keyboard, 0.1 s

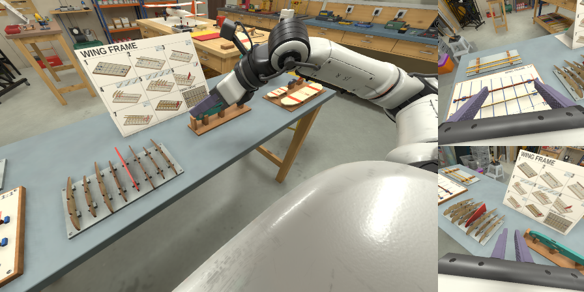R -59 250 391, -67 67 32, 43 0 90, 20. L -559 265 7, -38 67 63, 86 0 52, 128. Base. Head -38 45. Camera 401, 0 71 70, 100 0 0

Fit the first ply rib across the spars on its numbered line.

B -1 0 -1.0
